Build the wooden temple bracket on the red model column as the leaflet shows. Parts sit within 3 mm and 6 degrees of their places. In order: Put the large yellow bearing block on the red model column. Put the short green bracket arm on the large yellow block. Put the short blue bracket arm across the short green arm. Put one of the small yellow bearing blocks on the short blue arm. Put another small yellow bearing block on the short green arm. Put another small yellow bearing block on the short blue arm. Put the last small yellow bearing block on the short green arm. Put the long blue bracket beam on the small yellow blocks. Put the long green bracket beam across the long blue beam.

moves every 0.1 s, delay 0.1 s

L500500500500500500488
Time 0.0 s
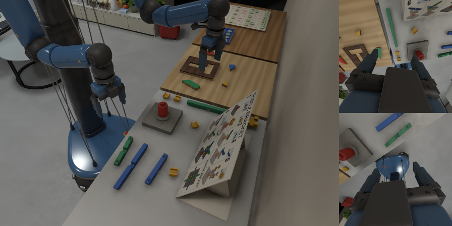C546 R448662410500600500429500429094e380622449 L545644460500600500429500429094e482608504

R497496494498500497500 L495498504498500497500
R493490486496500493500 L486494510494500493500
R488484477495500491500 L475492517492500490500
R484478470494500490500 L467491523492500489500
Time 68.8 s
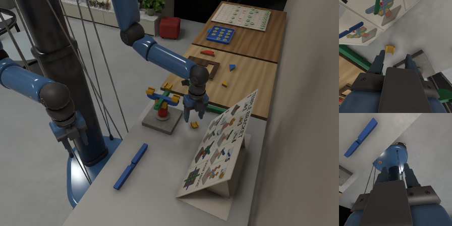C546 R424670372500600500419500442046e356612416 L531695430500600499405499470057e466617472

L504511503
hold
L500499500500500500500
hold
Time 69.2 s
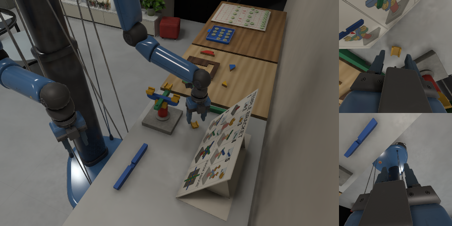C546 R424670372500600500419500442046e356612416 L534701432500600500403500474057e468616471

L499502500
L499514500
L499524500
L499522500
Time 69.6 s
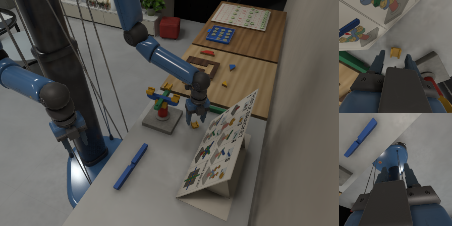C546 R423670372500600500419500442046e356612416 L533705432500600500403500474057e469616470

L500514500
L500507500
hold
hold
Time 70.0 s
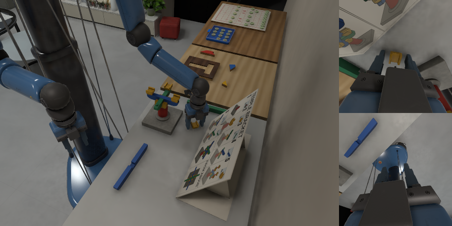C546 R424670372500600500419500442046e356612416 L533711432500600500403500474057e472616469

hold
L500500500500500500462
hold
hold
hold
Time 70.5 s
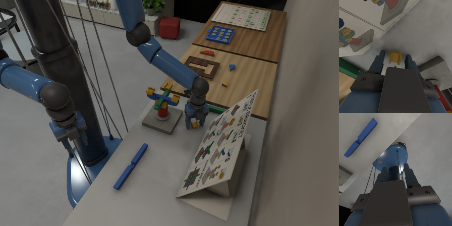C546 R424670372500600500419500442046e356612416 L533711432500600500403500474057e472616469

hold
hold
hold
hold
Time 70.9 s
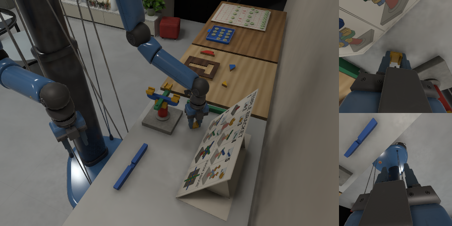C546 R423670372500600500419500442046e356612416 L533711432500600500403500474029e472616469

L500498500
L500489500
L499478499500501500500
L495470493500505500500
L491465485500510500500
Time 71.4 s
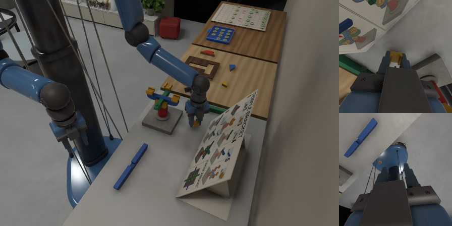C546 R424670372500600500419500442046e356612416 L533706432500600500403500475029e469616470

L485463481500512501500
L479462480500512501500
L474463484500512500500
L471464489500512500500
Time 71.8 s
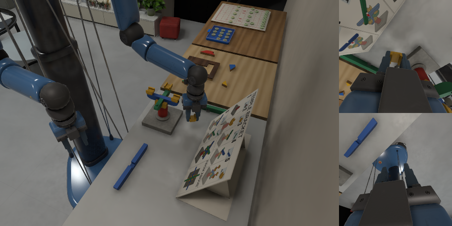C546 R424670372500600500419500442046e356612416 L527689424500600500400500491029e464617472

L467466496500512501500
L464469502500512501500
L461475508500513501500
L459481512500513501500
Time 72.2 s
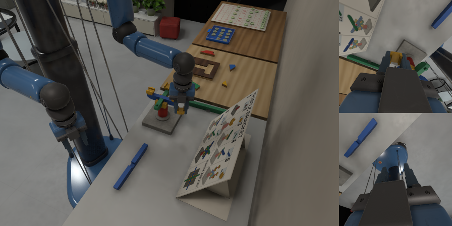C546 R424670372500600500419500442046e356612416 L513674422500600500400501509029e456618478

L460489515500513501500
L463496516500513500500
L471502514500513500500
L481505511500512501500
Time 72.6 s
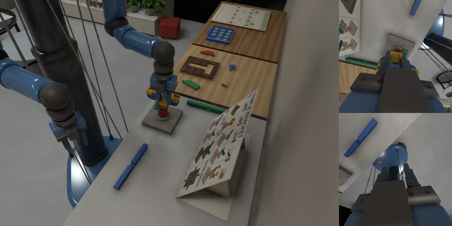C546 R423670372500600500419500442046e356612416 L495668427500600500404500529029e446616490

L491504506500508501500
hold
hold
hold
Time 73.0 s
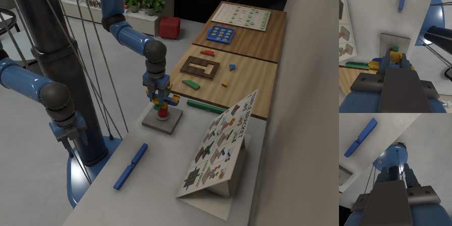C546 R423670372500600500419500442046e356612416 L490670430500600500409500541029e443615495

hold
L499502499
L499504497
L500504497
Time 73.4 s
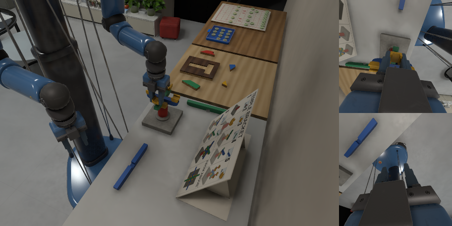C546 R423670372500600500419500442046e356612416 L490670430500600500409500541029e443615495

L501504499
L500505500
L500506501
L500505501
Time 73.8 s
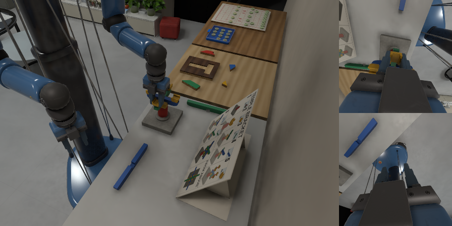C546 R424670372500600500419500442046e356612416 L490672429500600500409500540029e444615495

hold
hold
L500500500500500500517
hold
hold
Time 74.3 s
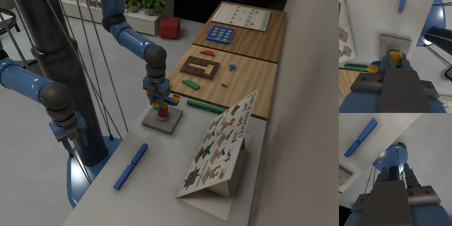C546 R423670372500600500419500442046e356612416 L490674430500600500409500541029e444615495

hold
hold
hold
L500499500
L500490500
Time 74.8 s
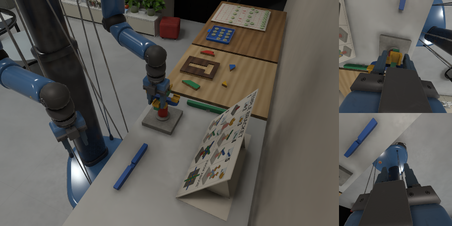C546 R424670372500600500419500442046e356612416 L490674430500600500409500541046e444615495

L499480499
L493482486
L485492470
L481506462
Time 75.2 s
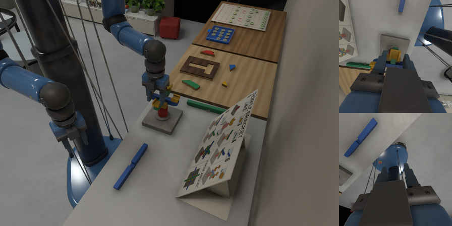C546 R423670372500600500419500441046e356612416 L489668427500600500409500540046e445616494

L482518460500501500500
L483526461
L483530464
L483531465500501500500
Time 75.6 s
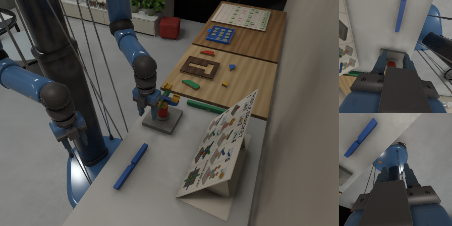C546 R424670372500600500419500442046e356612416 L481674410500600500409500541046e453617484

L483530465
L483529465
L483529465499501501500
L483527466
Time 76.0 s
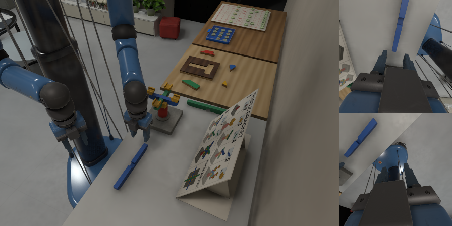C546 R423670372500600500419500442046e356612416 L474688394501600501409500542046e457617471

L484524469499501500500
L486519475
L490513481500501500500
L494507489
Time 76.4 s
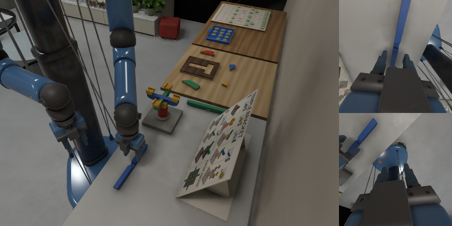C546 R424670372500600500419500442046e356612416 L467699380500600500410500544046e458615455

hold
hold
hold
hold
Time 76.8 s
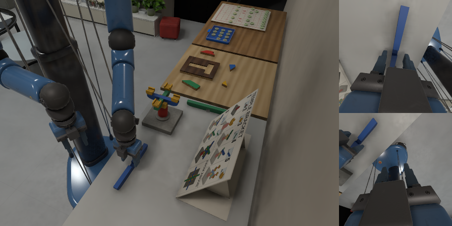C546 R423670372500600500419500441046e356612416 L466700377500600500410500544046e458613451

L501514501
L501527501
L501523500
L500514500
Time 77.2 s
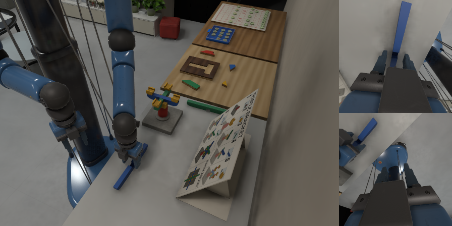C546 R423670372500600500419500442046e356612416 L466707378500600501410500544046e459613449

L500506500
hold
L500500501
hold
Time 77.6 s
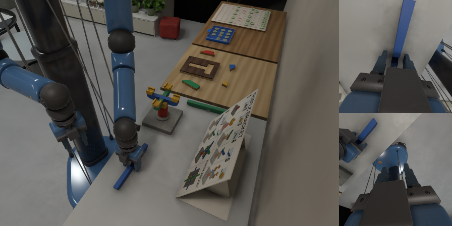C546 R424670372500600500419500442046e356612416 L466710377500600500410500544046e459612446

hold
hold
L500500500500501500462
hold
hold
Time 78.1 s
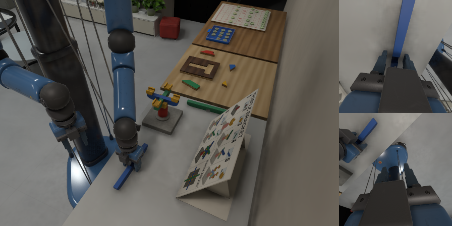C546 R424670372500600500419500442046e356612416 L466711378500600500411500545046e459612446

hold
hold
hold
hold
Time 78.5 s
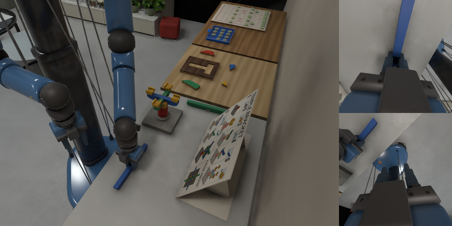C546 R424670372500600500419500442046e356612416 L466711378500600500411500545018e459612446

hold
L500494500
L500484500
L506473502
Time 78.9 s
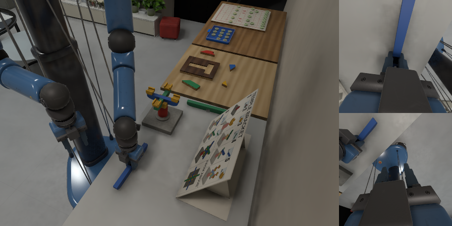C546 R424670372500600500419500442046e356612416 L466709378500600500411500545018e459612447

L518465506500499500500
L527461511
L532460515500499500500
L532460519
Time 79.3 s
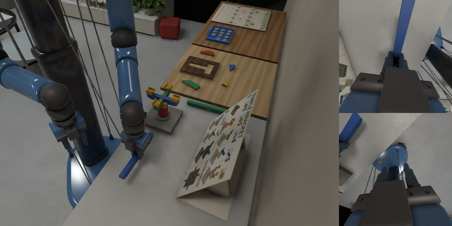C546 R423670372500600500419500442046e356612416 L475693381500600500410500544018e459615456

L531460523
L528461527501499500500
L525462530
L521464534
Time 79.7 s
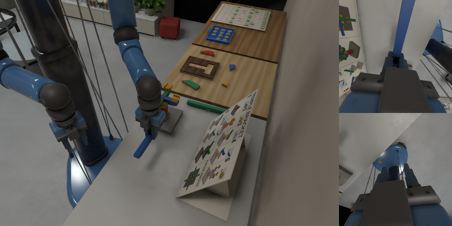C546 R424670372500600500419500442046e356612416 L487675392500600500410500543018e460617466

L517466539
L513470544500499500500
L510475548
L507483551
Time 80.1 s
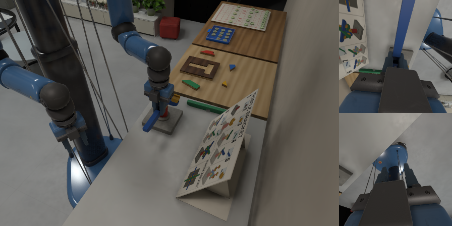C546 R424670372500600500419500442046e356612416 L494661410500600499409500542018e456618477

L504492553501499500500
L502503552
L502513548
L503517540501499499500
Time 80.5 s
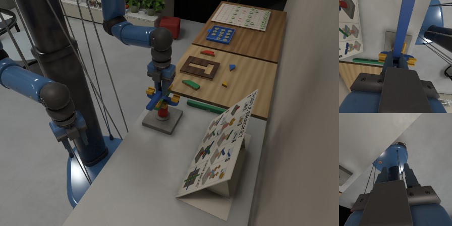C546 R424670372500600500419500442046e356612416 L495659433499600499409499541018e445616491

L504518528
L504514515
L502507506
hold
